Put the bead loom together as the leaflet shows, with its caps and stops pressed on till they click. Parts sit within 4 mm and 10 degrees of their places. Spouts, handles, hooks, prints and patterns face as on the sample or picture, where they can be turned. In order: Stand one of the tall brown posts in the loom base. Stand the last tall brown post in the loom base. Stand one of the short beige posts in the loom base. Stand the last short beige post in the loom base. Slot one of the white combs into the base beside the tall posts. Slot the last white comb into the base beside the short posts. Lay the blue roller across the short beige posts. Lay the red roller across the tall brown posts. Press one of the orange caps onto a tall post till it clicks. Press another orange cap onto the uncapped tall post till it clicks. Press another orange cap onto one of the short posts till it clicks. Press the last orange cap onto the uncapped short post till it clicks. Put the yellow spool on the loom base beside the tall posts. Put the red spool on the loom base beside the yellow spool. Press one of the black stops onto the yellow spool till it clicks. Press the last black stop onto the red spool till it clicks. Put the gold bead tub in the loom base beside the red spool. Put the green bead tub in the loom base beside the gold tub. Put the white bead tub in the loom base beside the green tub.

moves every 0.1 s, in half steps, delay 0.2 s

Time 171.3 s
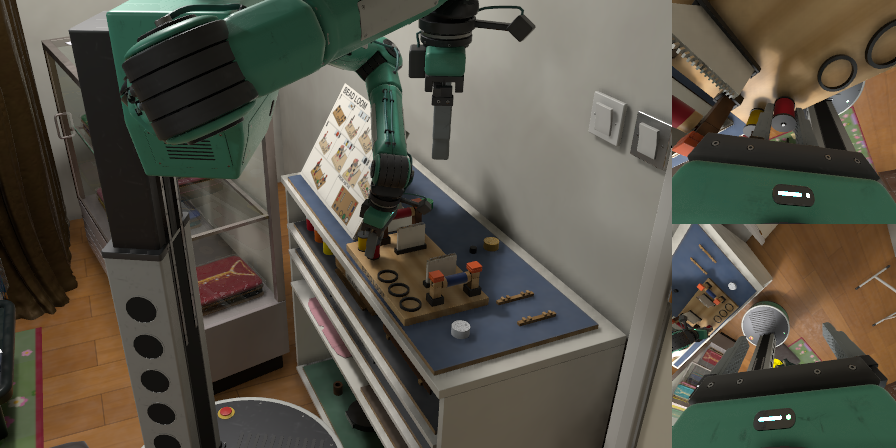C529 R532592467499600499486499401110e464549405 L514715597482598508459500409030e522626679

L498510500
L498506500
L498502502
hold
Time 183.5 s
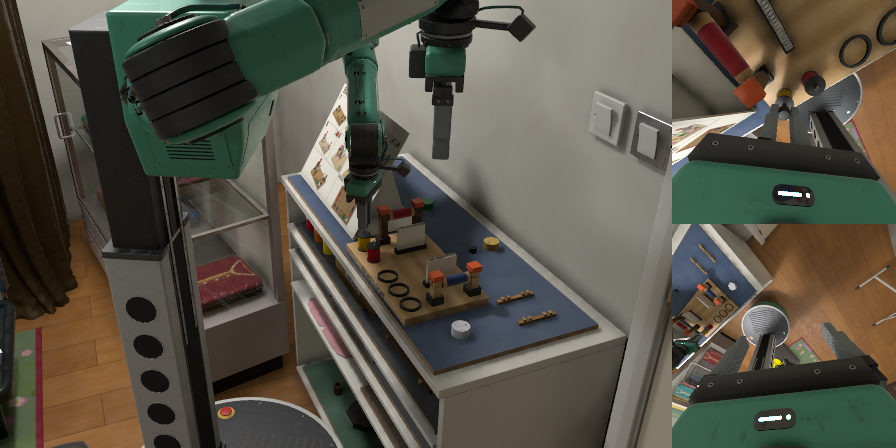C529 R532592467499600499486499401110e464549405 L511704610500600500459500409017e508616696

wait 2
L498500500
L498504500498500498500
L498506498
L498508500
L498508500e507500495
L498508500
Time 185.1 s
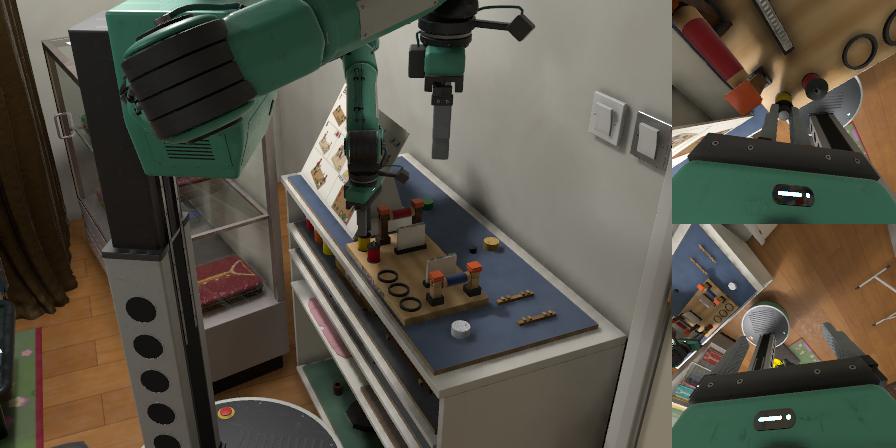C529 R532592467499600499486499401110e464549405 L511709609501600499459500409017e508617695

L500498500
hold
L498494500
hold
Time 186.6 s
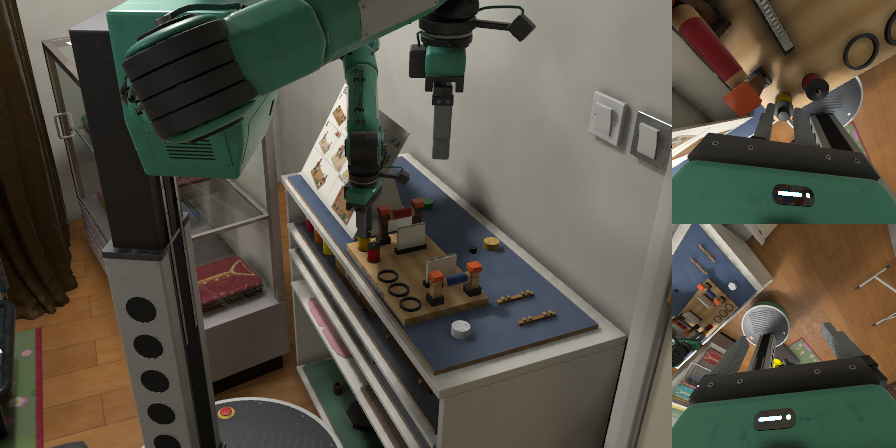C529 R532592467499600499486499401110e464549405 L511709609500600499459500409028e508618695

L498484502
L498466500500500500506
L497460494500498500500
L497464488
L503472474500496502500
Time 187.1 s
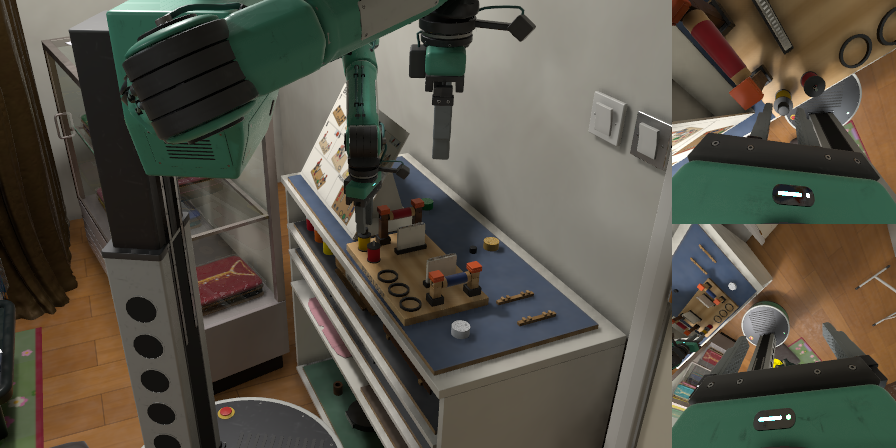C529 R532592467499600499486499401110e464549405 L511705609500600499459500409034e508616696

L508480459500494502500
L522480460500494502500
L535478473
L555474491500500500500e523478492
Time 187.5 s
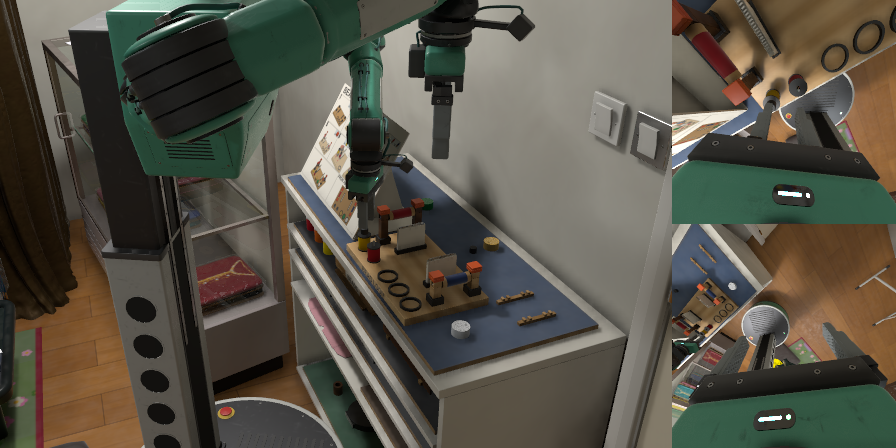C529 R532592467499600499486499401110e464549405 L512699602499600499462499407034e512617693

L574472507500502498500e518466500
L587476519
L592484523500502500500
L596496524
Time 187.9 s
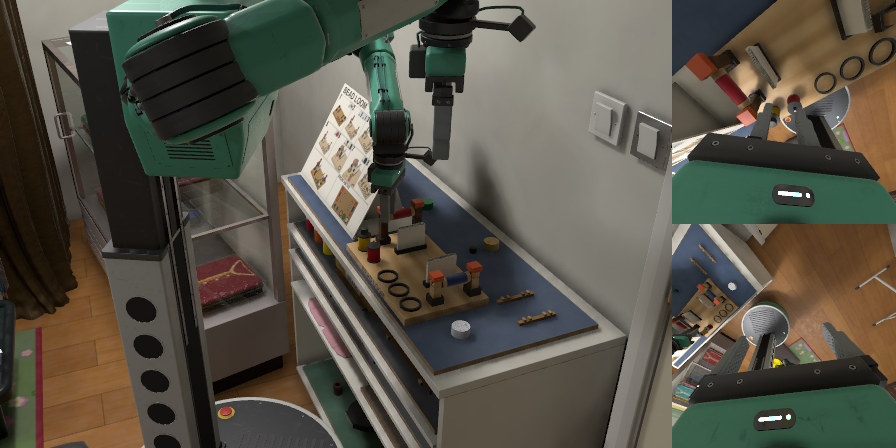C529 R532592467499600499486499401110e464549405 L526694601500600500462499407034e517613690

L596506524
L594516523e518494486
L592524521e522498480
L589534517e525510472
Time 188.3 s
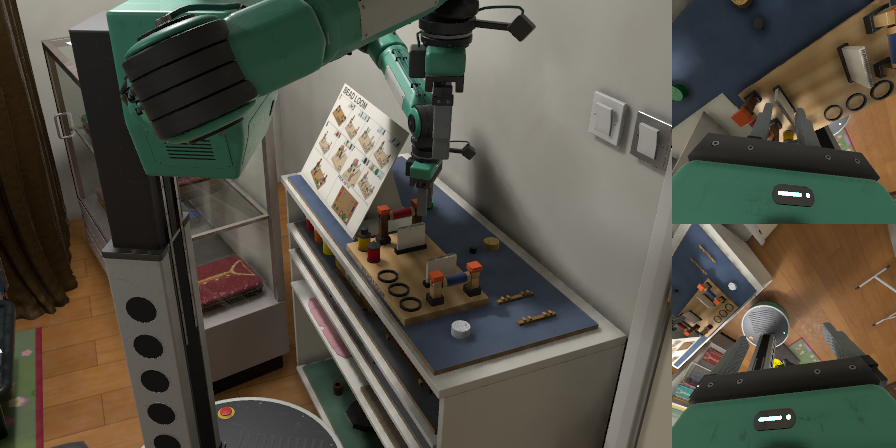C529 R532592467499600499486499401110e464549405 L545694606499600500462499408034e519609691

L585542514500502498500e525518468
L577552512e526522464
L563556508500504498500
L542552506
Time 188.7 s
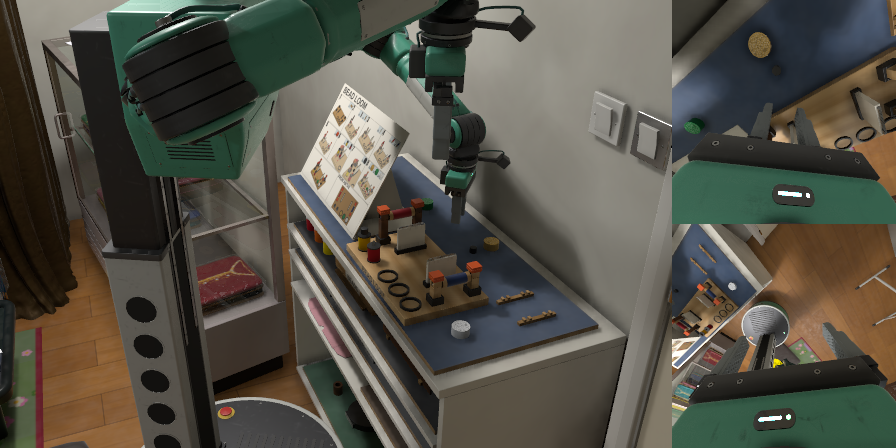C529 R532592467499600499486499401110e464550405 L565701610499600500461499408034e524611685

L520542502
L506532501
L498524500
L496514502500500498500
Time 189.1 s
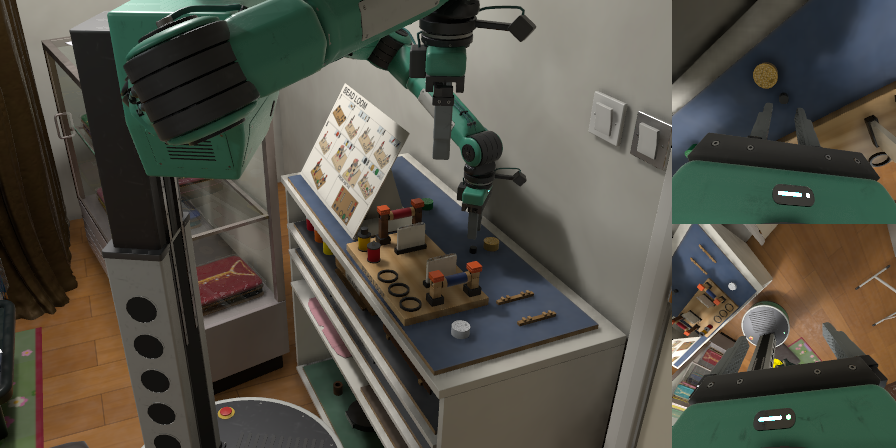C529 R532592467499600499486499401110e464550405 L576714611499600500460499409034e527616679

hold
L498500500
hold
hold
hold
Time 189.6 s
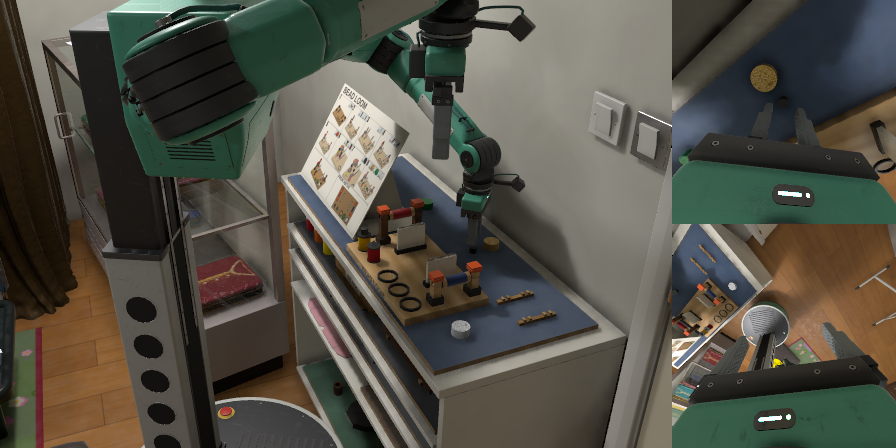C529 R532592467499600499486499401110e464550405 L576717610500600500459500409034e527618678

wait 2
L500514502
L500532502
L498538502
L498532502
L500516500
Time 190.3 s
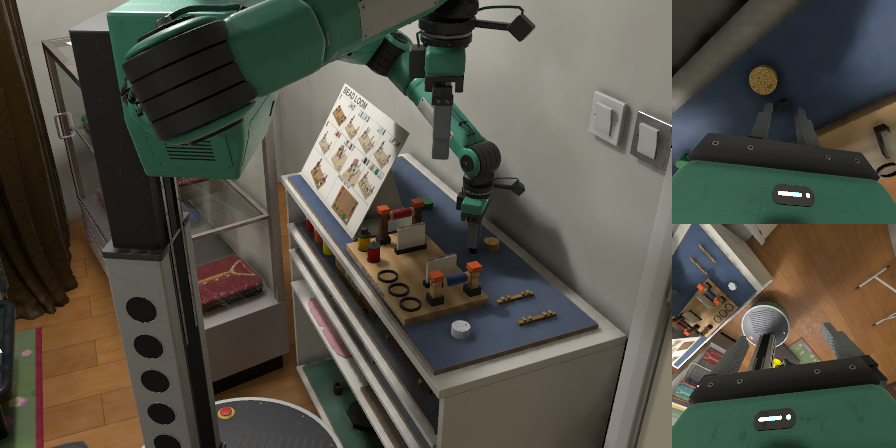C529 R532592467499600499486499401110e464550405 L576720611500600500460500409034e527620677

L498504500
hold
L498498502500502500475
L498498502
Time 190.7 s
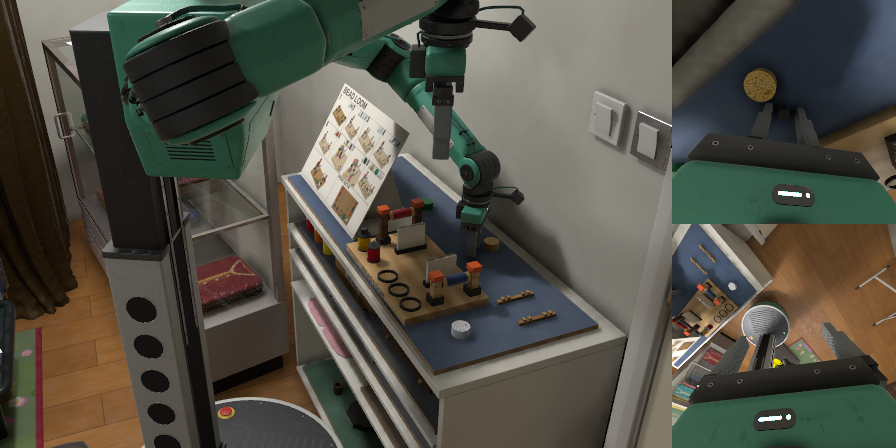C529 R532592467499600499486499401110e464550405 L576725611500600500459500409034e527622675

hold
hold
hold
hold
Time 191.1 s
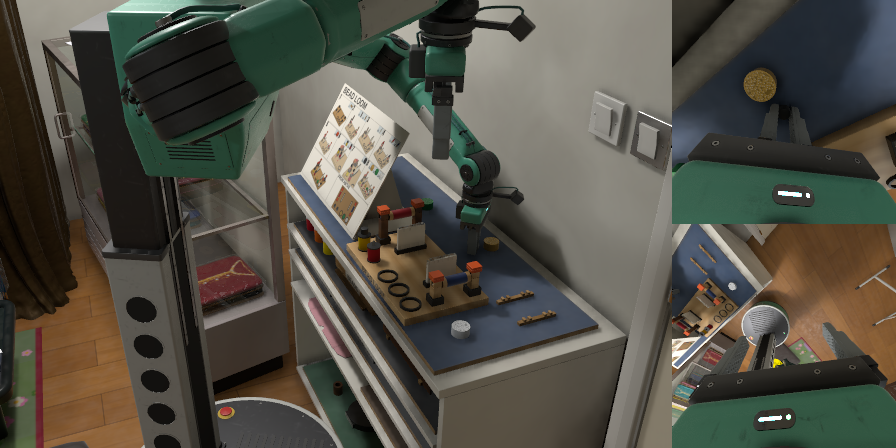C529 R532592467499600499486499401110e464550405 L576725611500600500459500409017e527622675

L496480500
L492458499e501476512
L478436496e496468524
L461424492e491464531
L441424488500498500500e486466535
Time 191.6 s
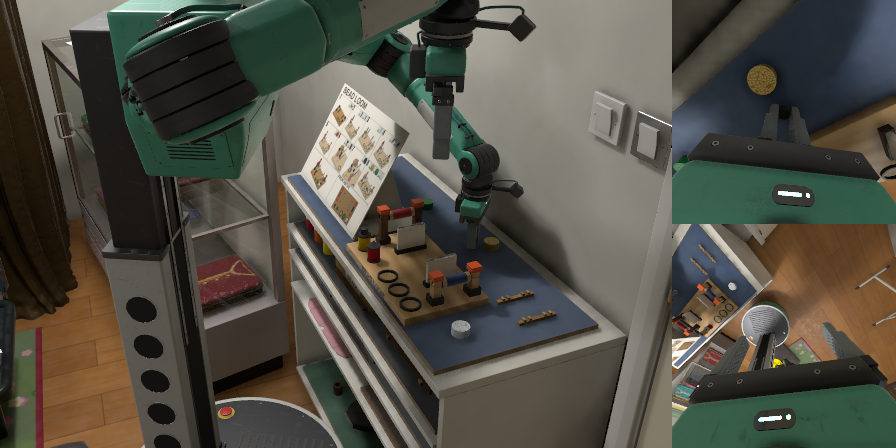C529 R532592467499600499486499401110e464549405 L575719611500600500459500409017e527620677

L429428483e485472531
L418440480500500500500e483480526
L410454475e486488519
L404472472
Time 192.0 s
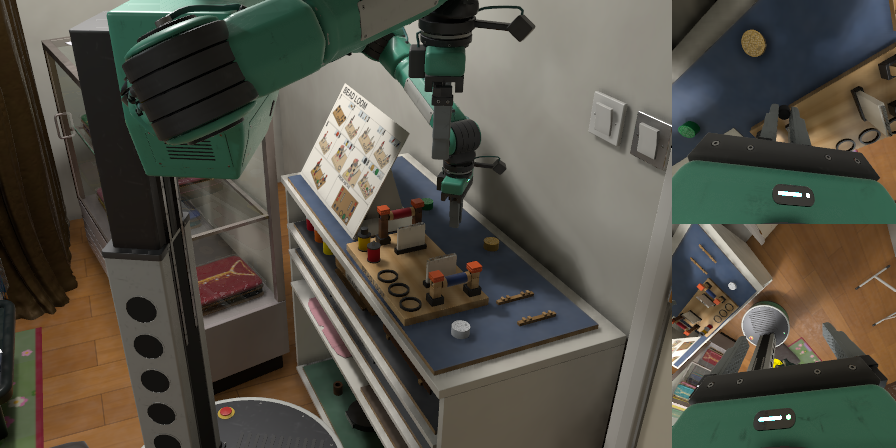C529 R532592467499600499486499401110e464549405 L562703607501600500459500409017e524612685

L402482472
L400490474
L400494476
L399498480e496518496
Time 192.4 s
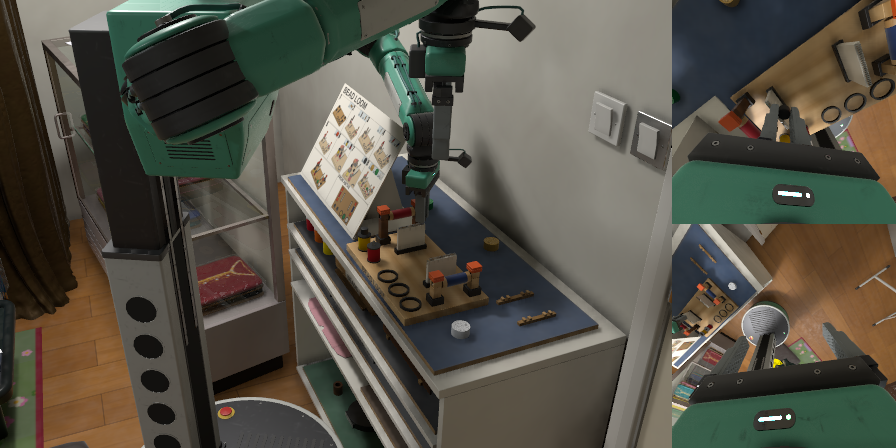C529 R532592467499600499486499401110e464549405 L541697602501600500459500409017e520612688

L405502483e499518494
L427508489
L450516493
L474522497
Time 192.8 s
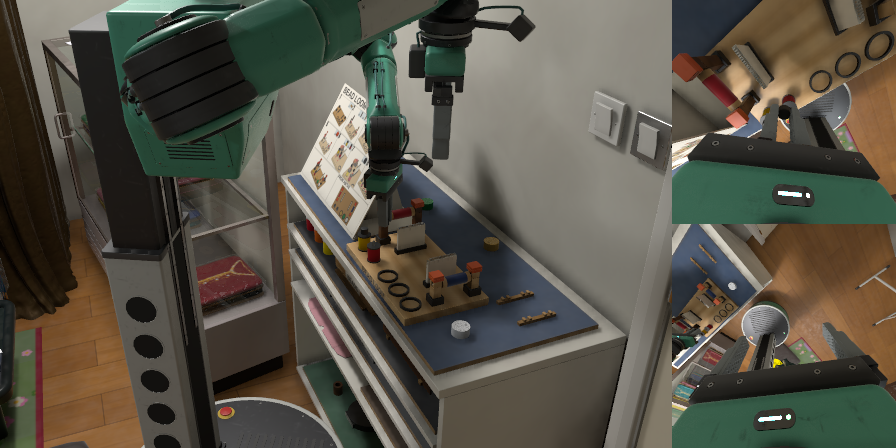C529 R532592467499600499486499401110e464549405 L520697598501600499459500409017e519616688

L490524499
L498526500
L498522500
L498512502
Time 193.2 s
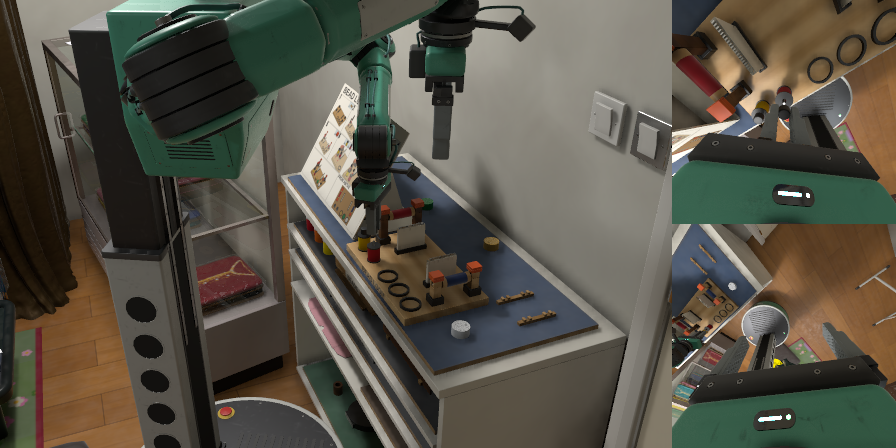C529 R532592467499600499486499401110e464549405 L515702597501600500459500409017e518620687

L500504502
hold
hold
hold
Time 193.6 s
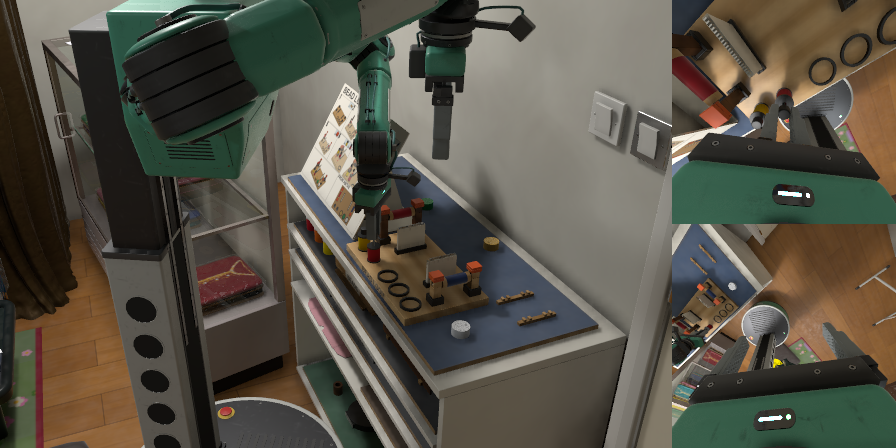C529 R532592467499600499486499401110e464549405 L515704597501600499459500409017e517621686

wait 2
L498500500
L498504500
L500506500
L500508500
L498508500
L496508502
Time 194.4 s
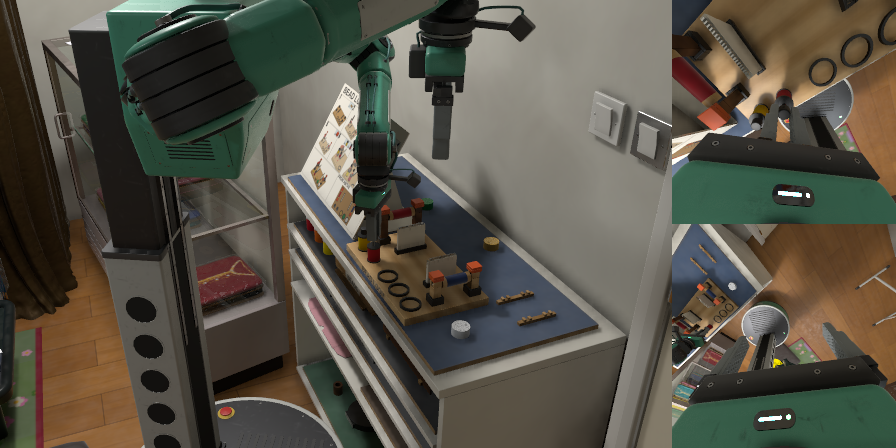C529 R532592467499600499486499401110e464549405 L515705597501600499459500409017e517622686

L498510502
L498510502
L500508500
L500508500
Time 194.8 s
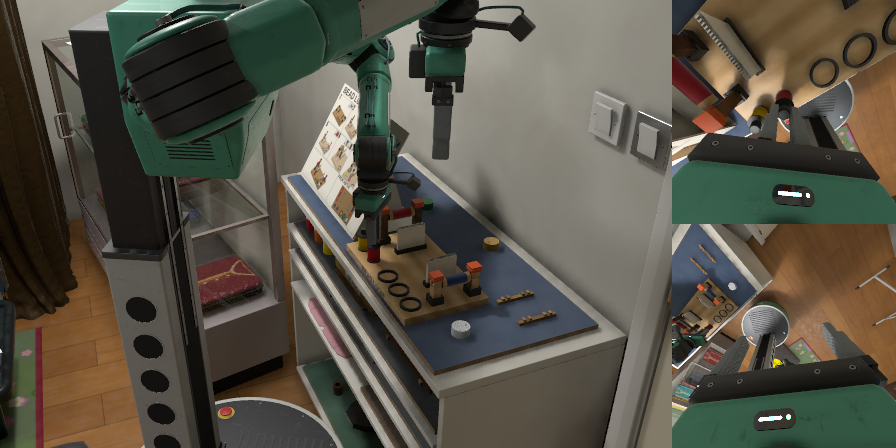C529 R532592467499600499486499401110e464549405 L515707597501600499459500409017e517623685

L500510500
L500514500
L500518500
L500500500
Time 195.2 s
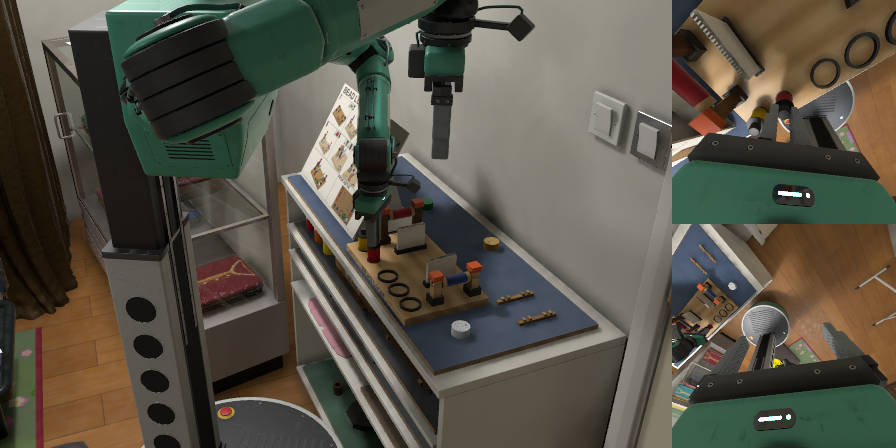C529 R532592467499600499486499401110e464549405 L515708597501600499459500409017e517623685

hold
hold
hold
hold
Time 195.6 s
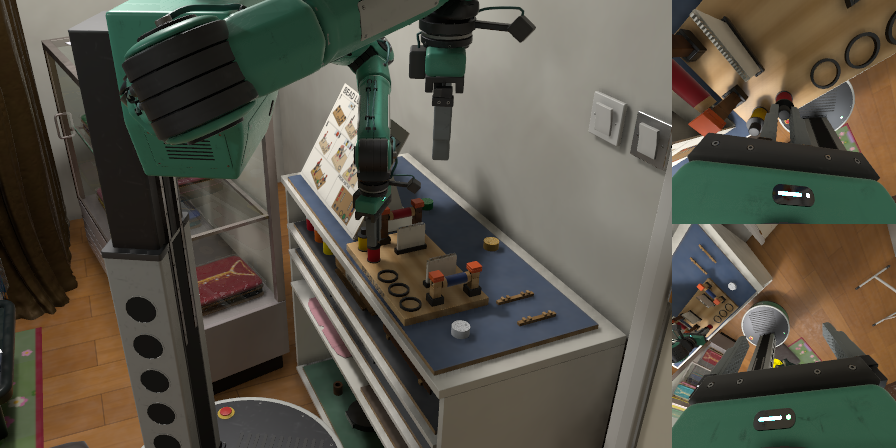C529 R532593467499600499486499401110e464549405 L515709597500600500459500409017e517624685

hold
L498498500500500500511
hold
hold
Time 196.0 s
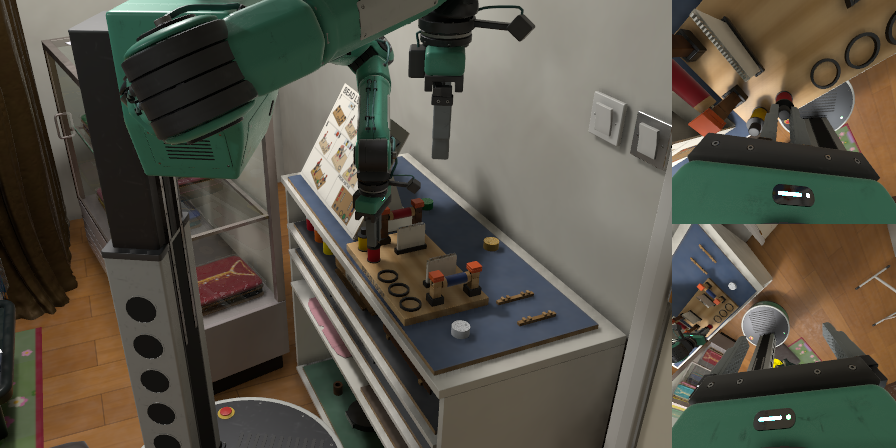C529 R532592467499600499486499401110e464549405 L515709597501600500459500409017e517624685

hold
L498498502
L498492502
L498484502
L498480500
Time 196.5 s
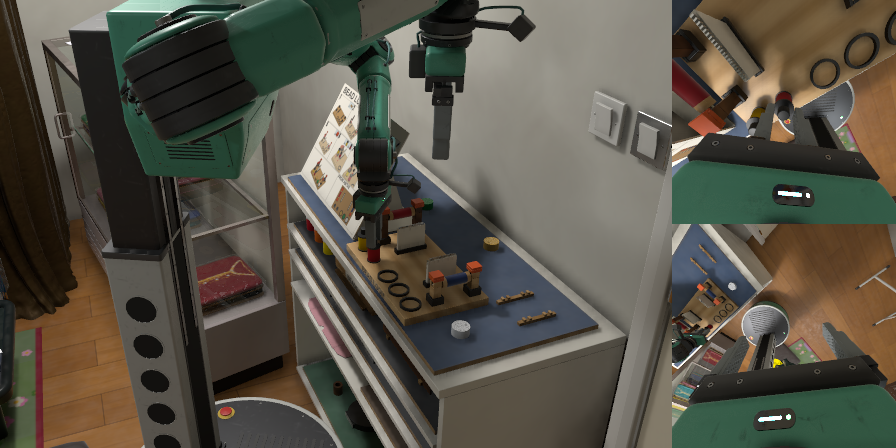C529 R532592467499600499486499401110e464549405 L515708597501600500459500409028e517624685

L498482500
L498488502
hold
hold
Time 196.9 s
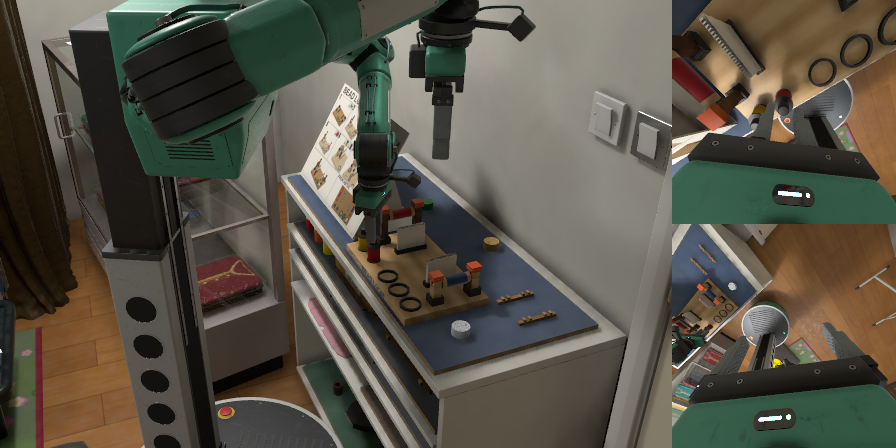C529 R532592467499600499486499401110e464549405 L515705596501600499459500409028e517622686

L500500500500500500472
hold
hold
hold
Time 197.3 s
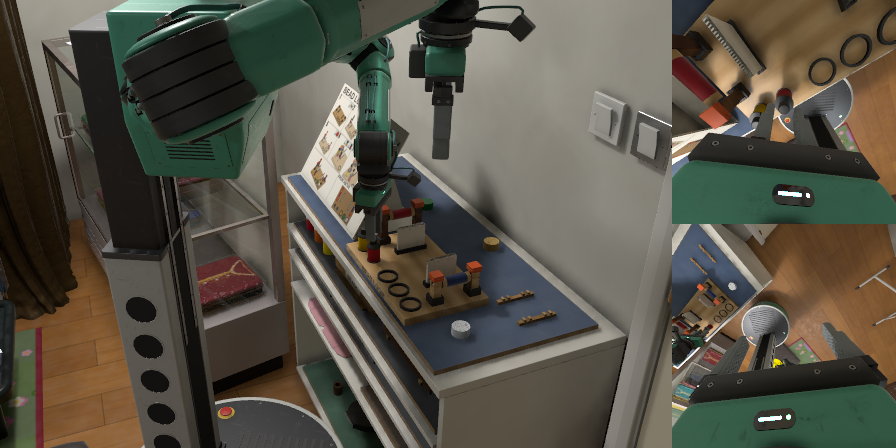C529 R532592467499600499486499401110e464549405 L516704597500600500459500409022e517622686

hold
hold
L498500502
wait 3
L496504502
L496508502
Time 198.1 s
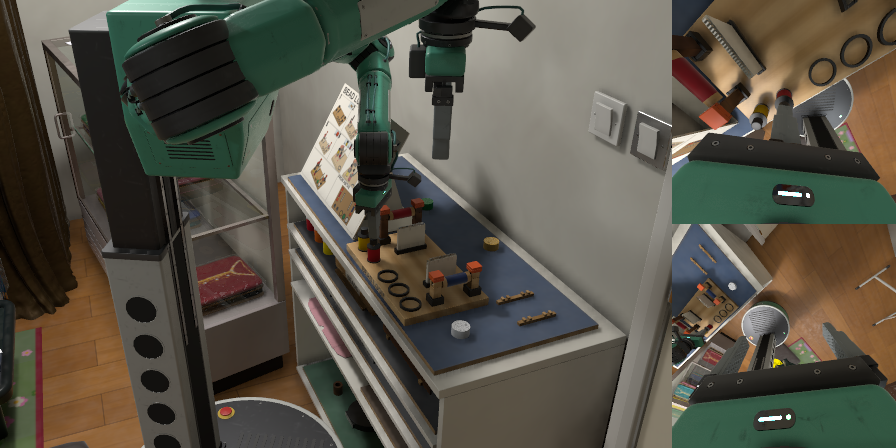C529 R532592467499600499486499401110e464549405 L516705597500600500459500409000e517622686

L496510500
L496508500
L498512502
L498518502
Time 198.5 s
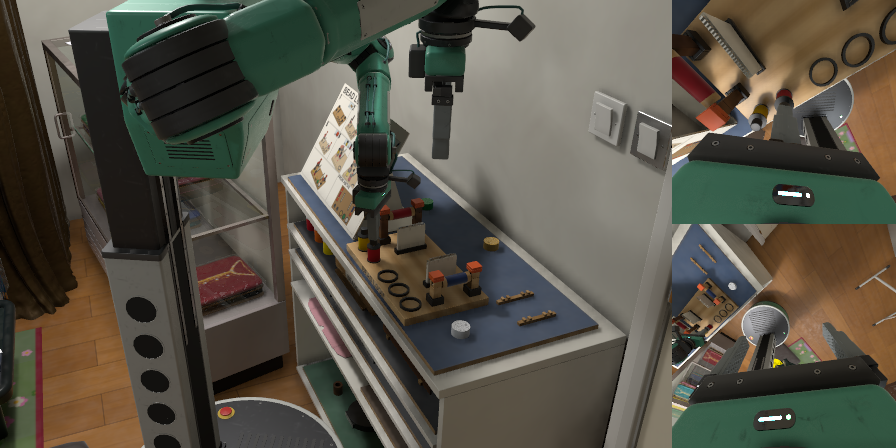C529 R532592467499600499486499401110e464549405 L515706597501600500459500409000e517623686

L498522502
L498524502
L496528500
L496532500
L500500500
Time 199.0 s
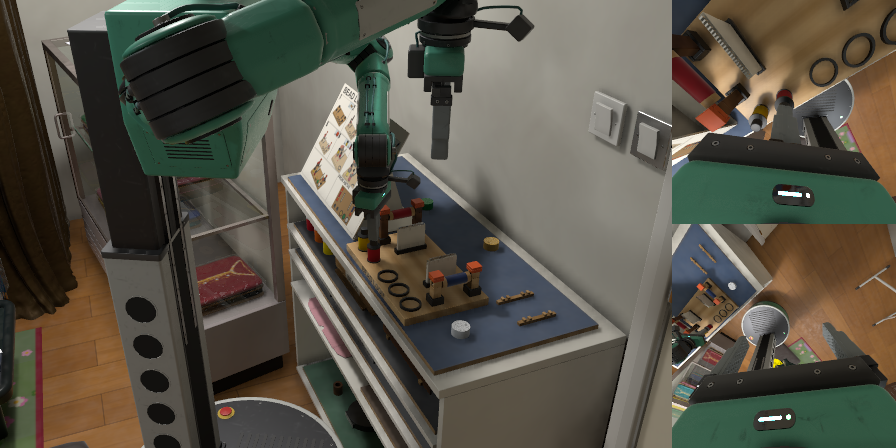C529 R532592467499600499486499401110e464549405 L515706597501600500459500409000e517623686

L498500500
hold
L496500502
hold
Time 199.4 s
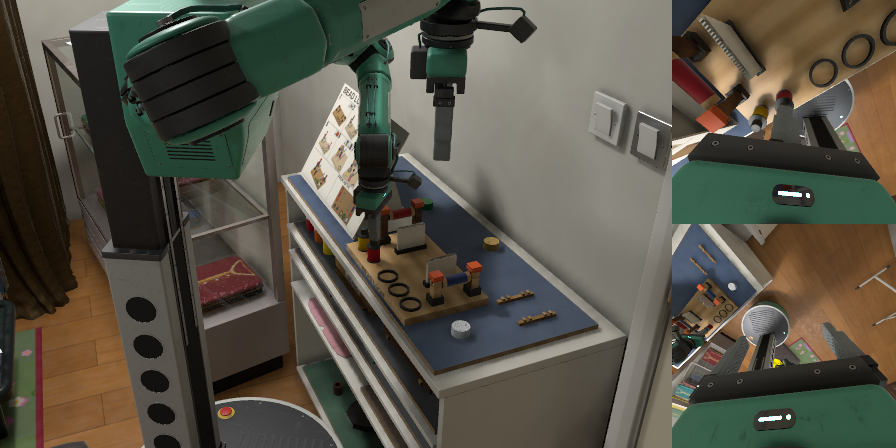C529 R533593467499600499486499401110e464550405 L516706597500600500459500409000e517623686

hold
L496482502500500500540
L502462502500500500540
L522456504498502500540
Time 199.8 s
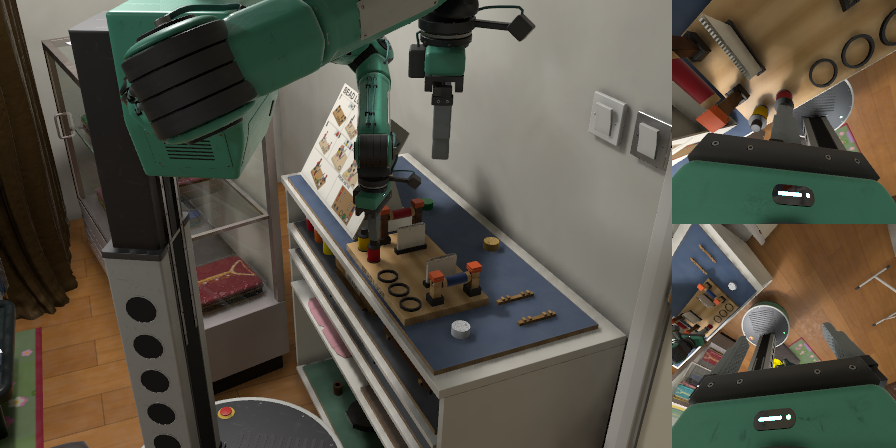C529 R532592467499600499486499401110e464549405 L516706597501600500459500409000e517623686

L539462508500502500524
L565472515500504500500
L586482521500504500500e512464505
L596492526500504500500e512468503
